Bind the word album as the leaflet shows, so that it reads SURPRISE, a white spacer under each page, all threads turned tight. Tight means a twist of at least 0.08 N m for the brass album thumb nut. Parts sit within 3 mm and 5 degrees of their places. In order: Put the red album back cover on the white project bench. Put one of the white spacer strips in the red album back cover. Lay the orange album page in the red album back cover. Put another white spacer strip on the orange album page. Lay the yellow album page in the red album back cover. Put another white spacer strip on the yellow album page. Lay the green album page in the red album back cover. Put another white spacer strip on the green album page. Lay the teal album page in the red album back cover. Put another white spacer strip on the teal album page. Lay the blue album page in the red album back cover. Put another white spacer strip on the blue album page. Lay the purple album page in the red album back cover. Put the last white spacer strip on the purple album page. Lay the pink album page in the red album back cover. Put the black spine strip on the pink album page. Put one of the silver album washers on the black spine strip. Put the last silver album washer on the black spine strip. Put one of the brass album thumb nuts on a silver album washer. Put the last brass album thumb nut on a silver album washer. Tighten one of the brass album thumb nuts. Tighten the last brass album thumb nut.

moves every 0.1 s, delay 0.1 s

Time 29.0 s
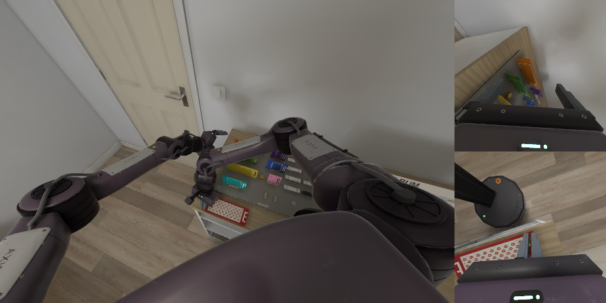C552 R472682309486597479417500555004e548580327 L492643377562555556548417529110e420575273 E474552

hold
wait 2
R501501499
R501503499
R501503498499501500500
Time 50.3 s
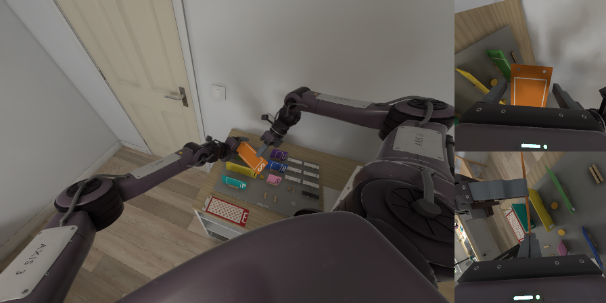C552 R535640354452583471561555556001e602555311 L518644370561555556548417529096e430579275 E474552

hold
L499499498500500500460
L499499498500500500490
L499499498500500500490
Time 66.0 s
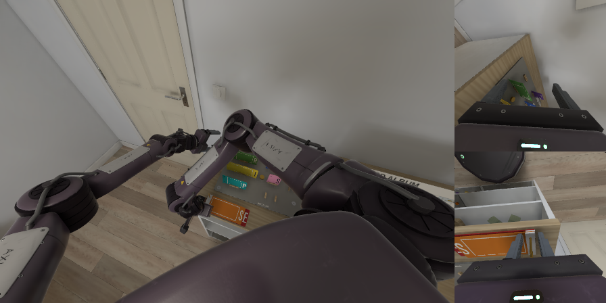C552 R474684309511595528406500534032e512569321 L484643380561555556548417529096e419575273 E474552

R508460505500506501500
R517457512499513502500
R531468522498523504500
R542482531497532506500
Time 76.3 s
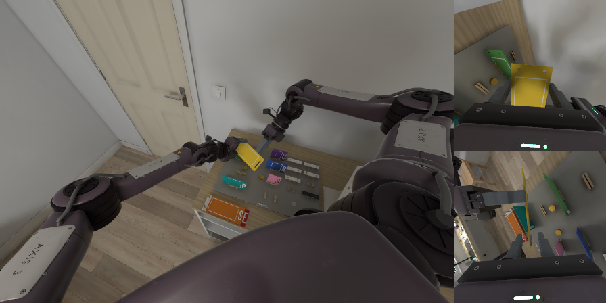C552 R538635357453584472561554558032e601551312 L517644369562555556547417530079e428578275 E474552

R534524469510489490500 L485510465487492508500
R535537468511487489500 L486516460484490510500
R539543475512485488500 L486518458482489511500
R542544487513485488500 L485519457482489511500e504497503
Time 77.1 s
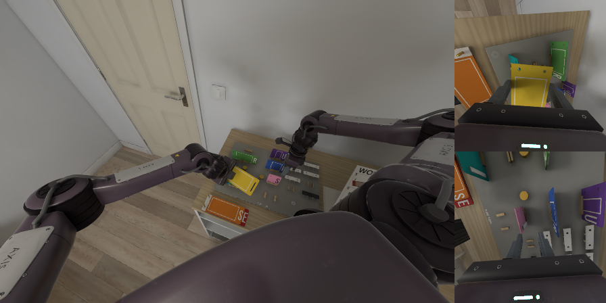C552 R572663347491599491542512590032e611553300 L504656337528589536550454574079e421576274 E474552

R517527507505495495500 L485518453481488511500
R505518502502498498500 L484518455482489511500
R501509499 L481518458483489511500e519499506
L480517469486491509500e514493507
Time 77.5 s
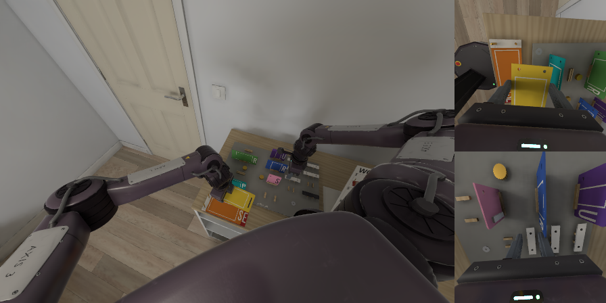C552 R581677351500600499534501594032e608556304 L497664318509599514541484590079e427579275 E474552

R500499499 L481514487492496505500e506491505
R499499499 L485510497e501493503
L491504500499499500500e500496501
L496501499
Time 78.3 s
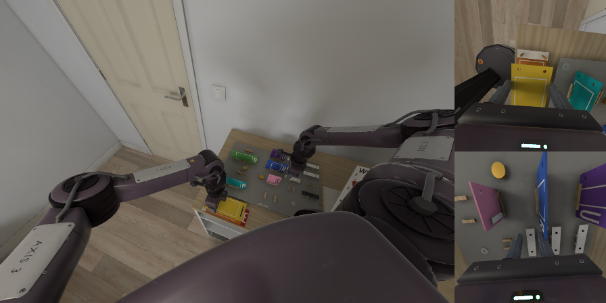C552 R581678351500600500534500594032e608556304 L489671311500600500533500594079e429576277 E474552

L499499498
hold
R498498499
hold
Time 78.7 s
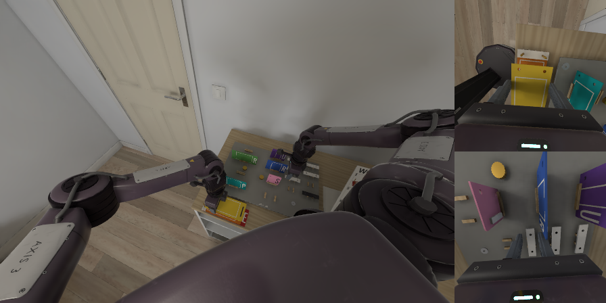C552 R581678351500600500534500594032e608556304 L489671311500600500533500594079e429576277 E474552

R499498499
hold
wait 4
R500506498 L493500501
R501512498 L487502504500501500500
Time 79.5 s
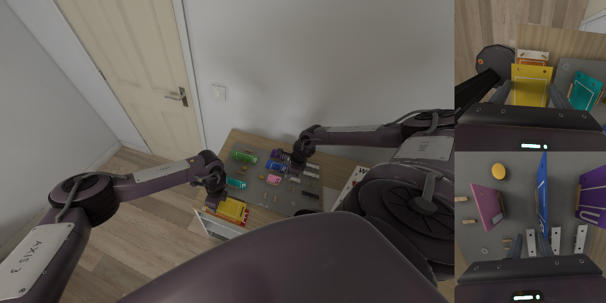C552 R581678351500600500534500594032e608556304 L489671311500600500534500594079e429576277 E474552

R501513498 L486504505
R500511499501500500500 L489504503
R500507499 L493503501
hold
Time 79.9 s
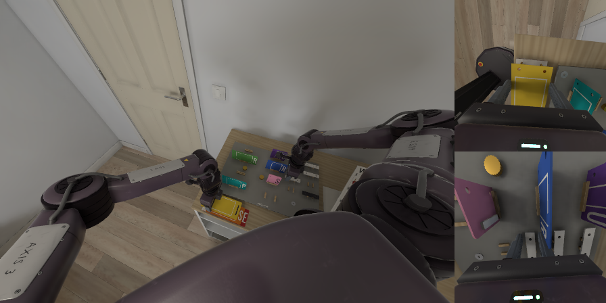C552 R581684351500600500534500594032e606558306 L484673313500600500534500594079e426576276 E474552

L500499498
hold
R499498499500500500468
L499502498501501500500
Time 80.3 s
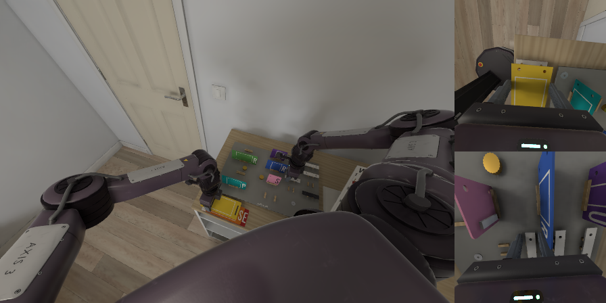C552 R581684351500600500534500594032e606558307 L483673313500600500534500594079e426576276 E474552

L500505498
L500506498
L500507499
L500512498
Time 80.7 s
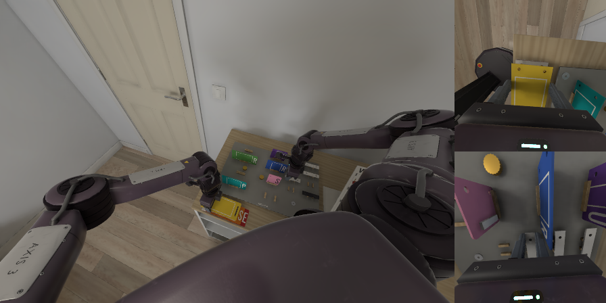C552 R581684351500600500534500594019e606558307 L484675313500600501535499594079e426577275 E474552

L500516498
L499518499
L499517499
L500510499
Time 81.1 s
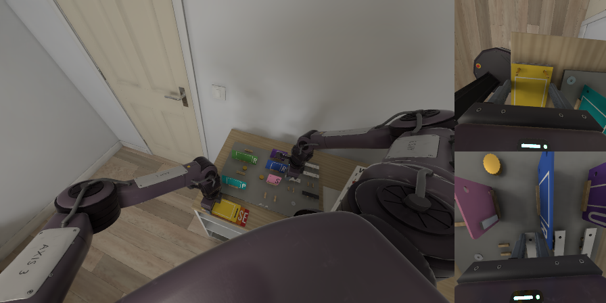C552 R581684351500600500534500594019e606558307 L483683313500600500535500594079e428580275 E474552

hold
hold
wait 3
L499500499
hold
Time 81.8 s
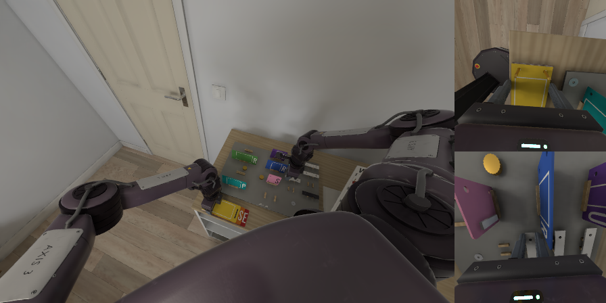C552 R581684351500600500534500594019e606558307 L484685313500600501535499594079e429581274 E474552

hold
L499499499
hold
R500492499 L499499499500500500517
R500479499
R498463497
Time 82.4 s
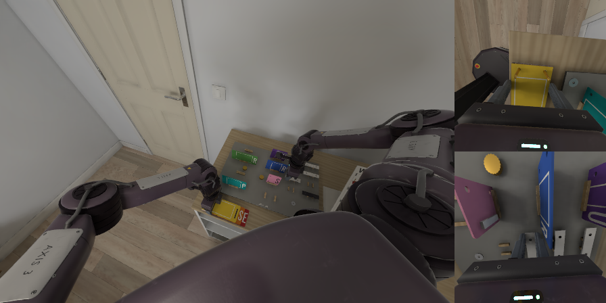C552 R581683351500600500534500594019e606558306 L483685313500600500535500594079e429581274 E474552

R496449496500499500500
R484450491500493500500 L500499498
R466462483500485499500
R451477478499479499500 L499498499
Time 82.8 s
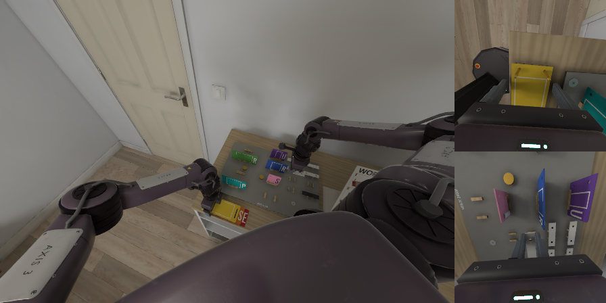C552 R578664349499600501530499596019e613553297 L483685313500600500535500594096e429581274 E474552

R444489476499476500500 L499497500
R442496474500475500500 L499491500
R442498474500475500500e478501531 L500480498
R442499473500475500500 L500468505503502498500
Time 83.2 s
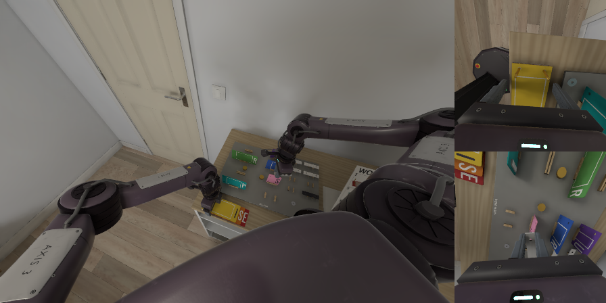C552 R555658339500600501495499600019e610554302 L483683313500600500535500594096e429581275 E474552

R442499474500475500500 L500461520508505495500
R442502472499475500500 L499461534512507493500
R442504474500475501500 L499466544515510491500e479480498
R442506474500475501500e447507533 L499470549518511489500e479483496
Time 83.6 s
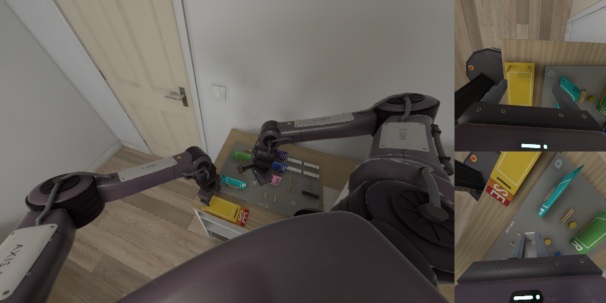C552 R530658328500600500458500591019e594555318 L483667322507599511541487590096e421573275 E474552

R443507474500476500500e439508529 L499472550519511488500
R443508474500476500500e437510523 L500473550519512488500
R443509473500475500500e435512516 L499476550519512489500
R444509474500476501500e436511509 L500479549519511488500
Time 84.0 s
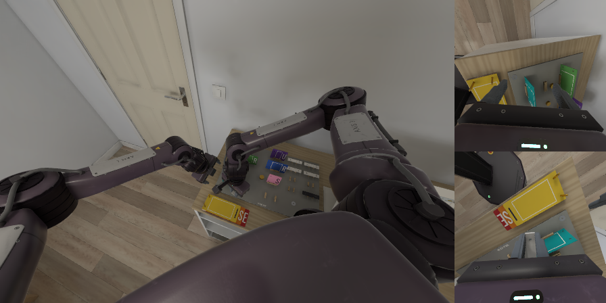C552 R505662317500600500427500568019e569559330 L484655344527590534551456575096e413567272 E474551

R446510475500477501500 L500482549519511488500
R457512480500481500500 L500485548519511489500
R474514487500488500500 L500486546519511489500
R489512494500495501500 L501488539516510490500
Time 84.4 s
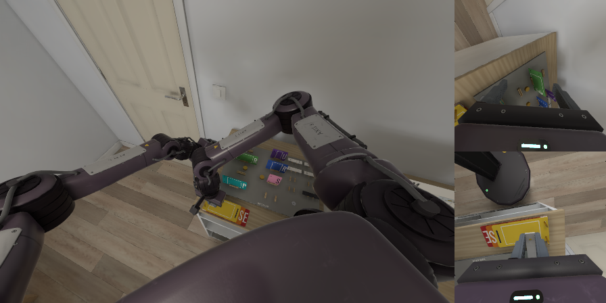C552 R483667307501600500408501540019e543564332 L484647367548572551552430550096e413569272 E474552

R497507498500498501500 L501491528512507493500
R500503498 L502494516507504496500
R500500498 L501497505503501498500
hold
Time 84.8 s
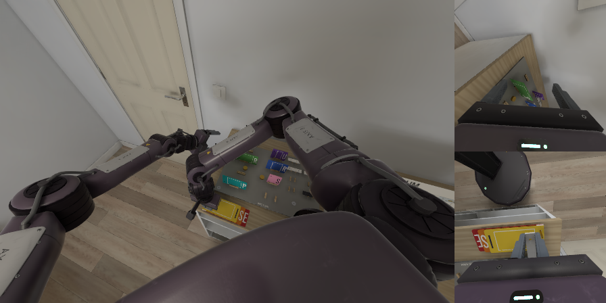C552 R480671305500600500406500535019e539566331 L484643380561556556548418530096e419574273 E474552

L499500498
hold
hold
hold
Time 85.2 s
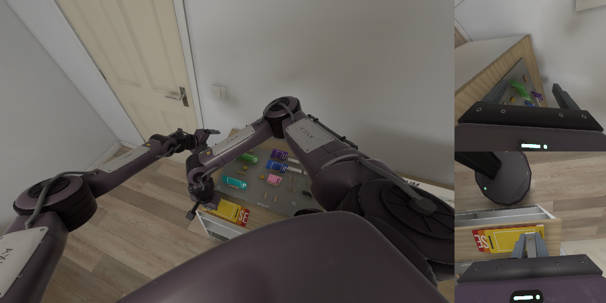C552 R480670305500600500406500535019e539566331 L483643381561555557548417530096e419574273 E474552

hold
R501500499 L502499497
hold
hold
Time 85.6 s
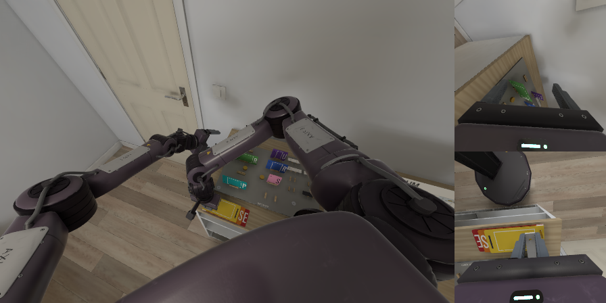C552 R480670305500600500406500535019e539566331 L484643380561555557548417530096e419574273 E474552

hold
hold
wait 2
R494501503
R487502508
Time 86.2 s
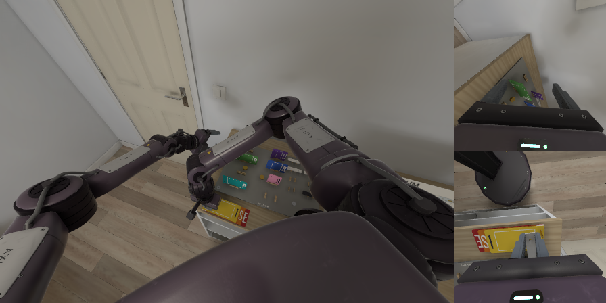C552 R480671305500600500406500535019e540566331 L484643380561555557548417530096e419574273 E474552

R486504509500501500500
R488505507
R493503503
hold
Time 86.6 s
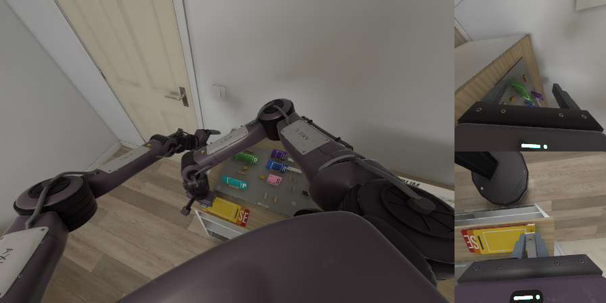C552 R474673309500600499407500536019e536567330 L484643380561555557548417530096e419574273 E474552

hold
hold
R500502499
R500505499
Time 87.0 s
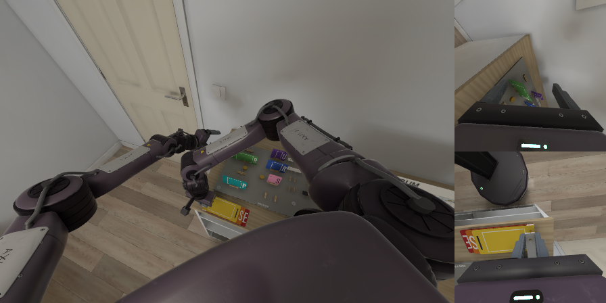C552 R474673309500600500407500536019e535568330 L484643380561555557548417530096e419574273 E474552

R500506499499499499500
R500507499
R500511499500500500500
R500515499
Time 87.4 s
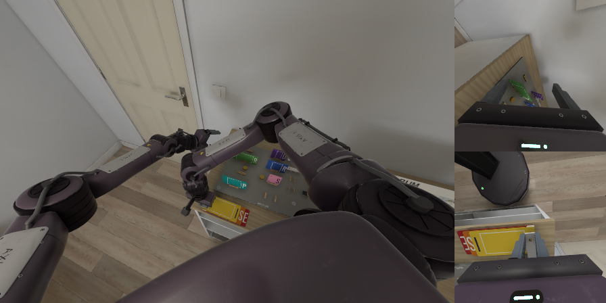C552 R474676309501600498406501535019e534569329 L484643380561555557548417530096e419574273 E474552

R501517499
R500517499
R500510499
hold
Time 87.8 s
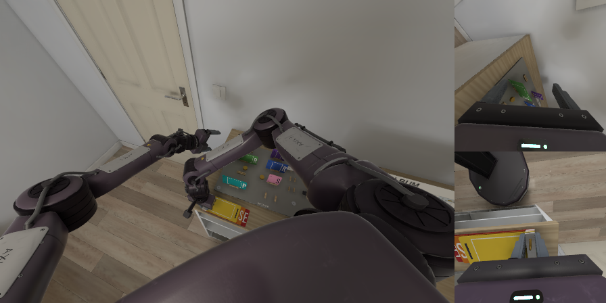C552 R474684309501600499406501535019e533573328 L484643380561555557548417530096e419574273 E474552

hold
hold
R500499499500500500513
hold
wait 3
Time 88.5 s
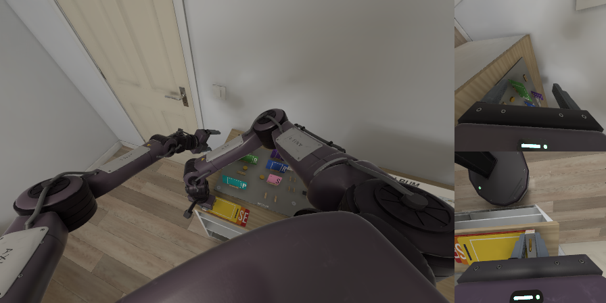C552 R474684309500600499406501535019e533574328 L484643380561555557548417530096e419574273 E474552

hold
R500495499
R500483499e501488504
R502470501500502500500
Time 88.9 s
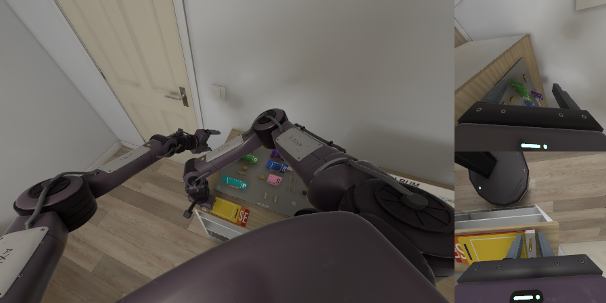C552 R474683309500600499406501535032e533573328 L484643380561555557548417530096e419574273 E474552

R508459507500506500500
R517457516500512500500
R529467529500520500500
R539478539500528499500
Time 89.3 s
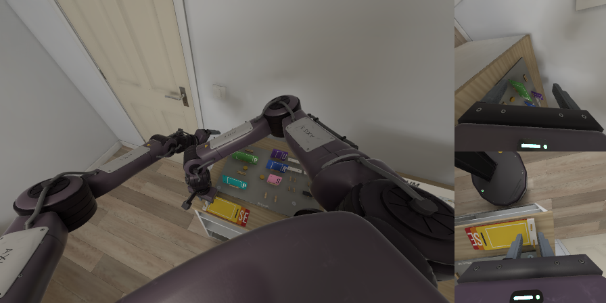C552 R478667313500600499410500544032e541564332 L484643380561555557548417530096e419574273 E474552

R542483544500531499500e546488500
R542485544500531500500e543487497
R542486544501531500500
R542489543500531499500
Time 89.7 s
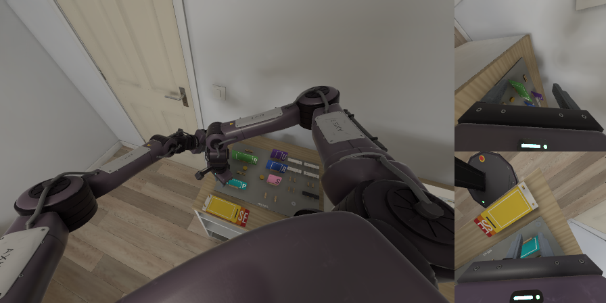C552 R494659332499600499438500579032e562559332 L484644380561555557548417530096e419574273 E474551

R542491544500531499500
R543494544500531499500
R543497544501532500500
R542499544501532500500e511498496
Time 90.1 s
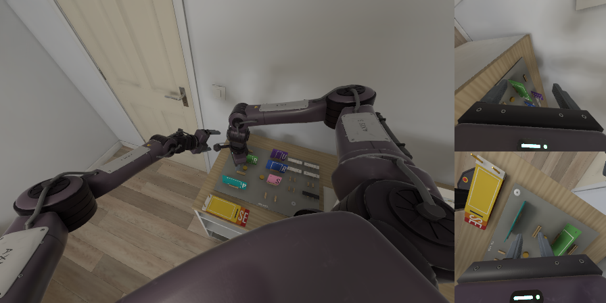C552 R513655352500600499482501598032e577557328 L484643380561555557548417530096e419574273 E474552

R541500543501530499500
R535503537501526499500
R523512522500517500500
R509515509500507500500
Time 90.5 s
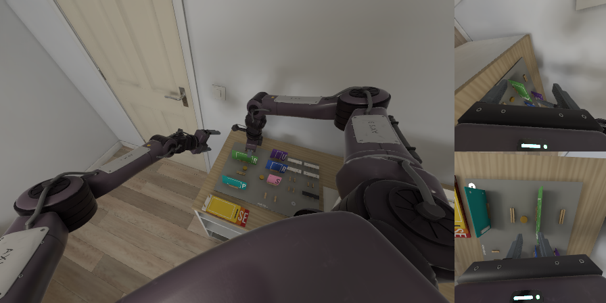C552 R531656371500600500527500596032e581557326 L484644380561555557548417530096e419574273 E474552

R502510502501502499500
R500503500
R500500498
hold
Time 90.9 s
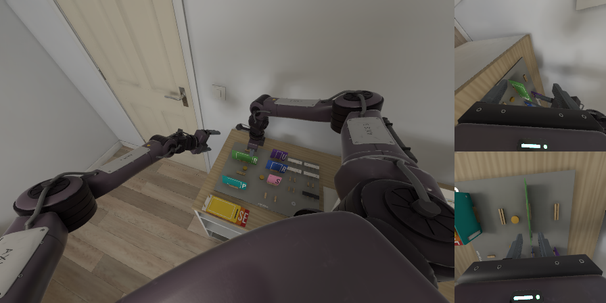C552 R533661374500600500534500594032e580559326 L484644380561555557548417530096e419574273 E474552

hold
hold
hold
hold
R498498498
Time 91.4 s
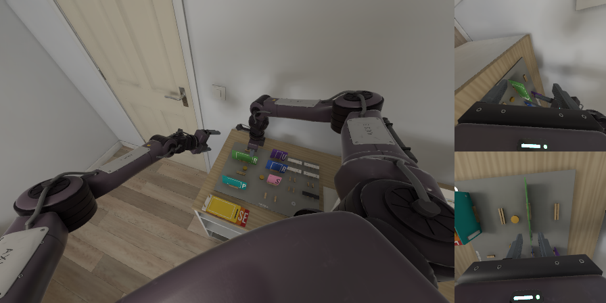C552 R533661374500600500533500594032e580559326 L484644380561555557548417530096e419574273 E474552

hold
hold
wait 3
R500507498
R501515498500501501500
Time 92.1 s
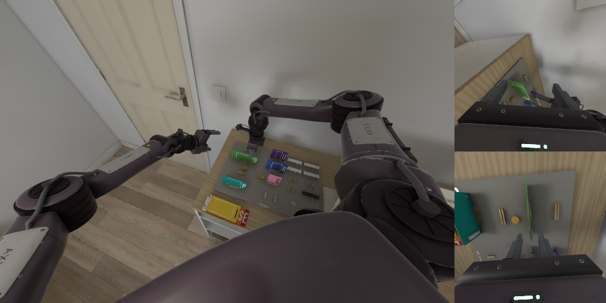C552 R533661374500600500533500594032e580559326 L484644380561555557548417530096e419574273 E474552

R501517498
R501514499
R500508498
R500502498
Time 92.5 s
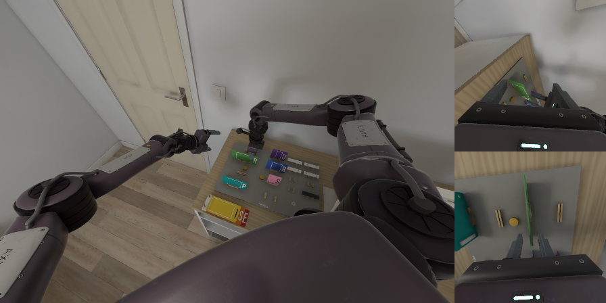C552 R534668374499600500534500594032e578562326 L484644380561555557548417530096e419574273 E474552

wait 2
R500498498500500500468
hold
R499499499
hold
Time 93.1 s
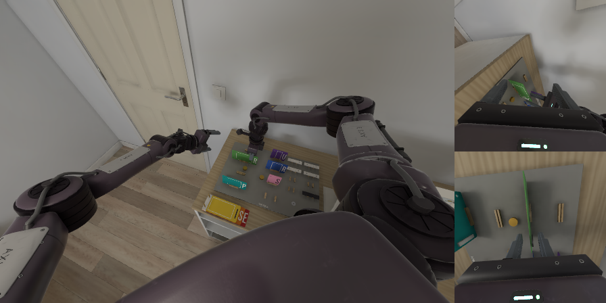C552 R534669374499600500534500594032e578562326 L484644380561555557548417530096e419574273 E474552

hold
hold
hold
hold
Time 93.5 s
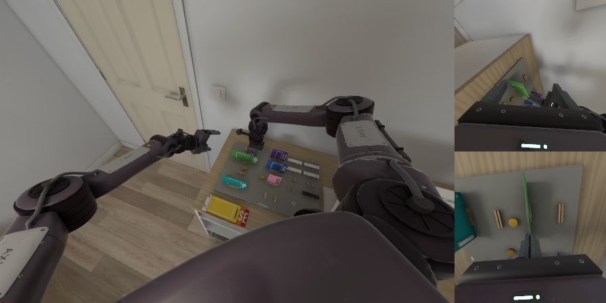C552 R534669374499600500534500594001e578563326 L484644380561555557548417530096e419574273 E474552

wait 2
R500487498
R500475497499501501500
R499470492495505505500
R498470485491510508500 L502498496
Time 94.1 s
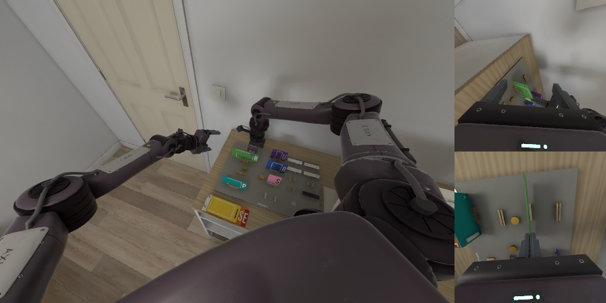C552 R534662373498600498536502593001e580560325 L484644380561555556548417530096e419574273 E474552

R498472482488514511500 L512497491
R497476481487516513500 L525495484
R497478481486516513500 L539493475
R497477481486515513500e512496493 L549492471
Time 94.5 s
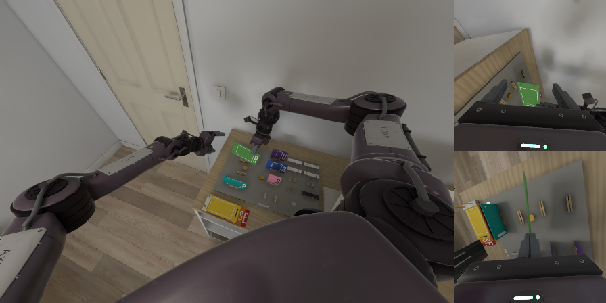C552 R533651366479596483552526581001e588558322 L492642376561555557548417530096e418574272 E474552

R497477482487515513500 L553495475
R497478483488514512500 L552500483
R498484487490511509500 L538506496
R498489491493507506500 L523511507
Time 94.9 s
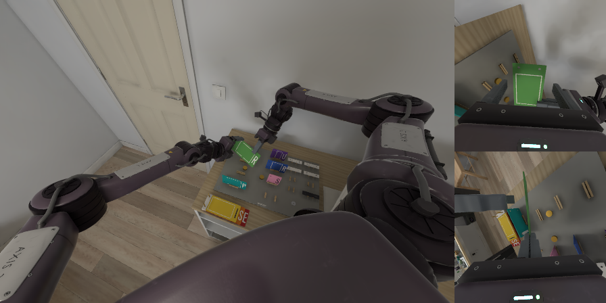C552 R531641360457586473561550562001e595556317 L514641368561555556548417530096e422576274 E474552

R498494495497503503500 L509507507
hold
R498499498500500500500 L497499498
hold
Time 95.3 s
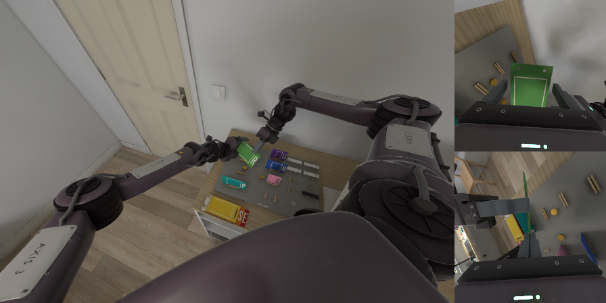C552 R531639358452583471561555556001e597556315 L518644370561555556548417530096e429579275 E474552

L499499498501500500460
R501499498 L500499498500501499460
L499499498500501499460e503497502
hold
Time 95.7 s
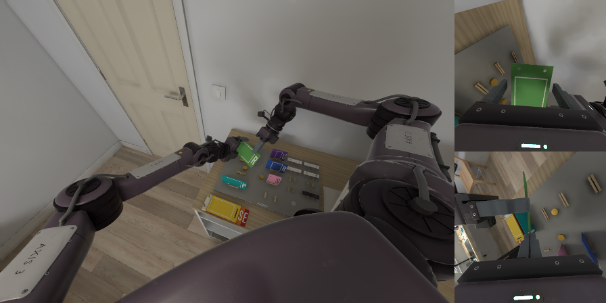C552 R531639358452583471562555556001e598556315 L518644370562555556547417529092e429579275 E474552

L499498498500500500460
L499499497500500500490
L499499498500500500490
L499499498500500500490
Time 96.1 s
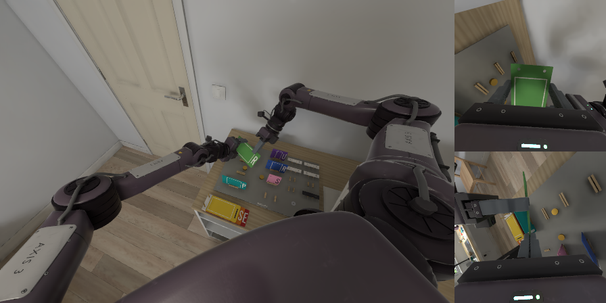C552 R531639358453583471561555556001e598556315 L518644370562555556547417529079e429578276 E474552

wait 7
L498499498
hold
hold
R500499498500501500531
hold
L498498498
hold
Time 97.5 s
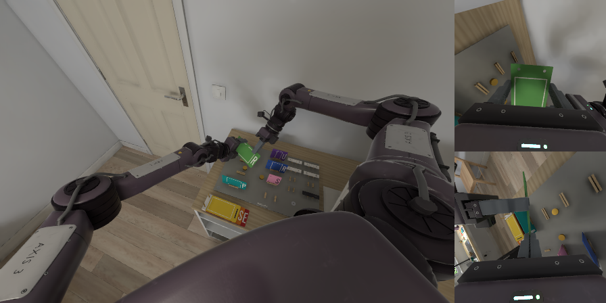C552 R531640358452583471562555556007e598556315 L517644370562555556547417529079e429578276 E474552

hold
hold
R503493500
R510484504501499500500
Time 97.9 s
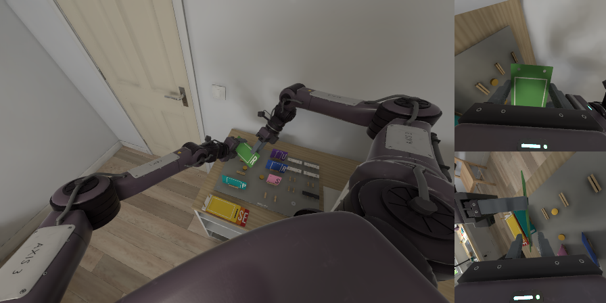C552 R531639358452583471562555556032e598556315 L517644370562555556547417529079e429578275 E474552

R523487504503497498500 L497498493499499500500
R540503500506494494500 L491497484497498502500
R552517496508491492500 L486501475493496504500
R555525495509489491500 L485509466488493507500
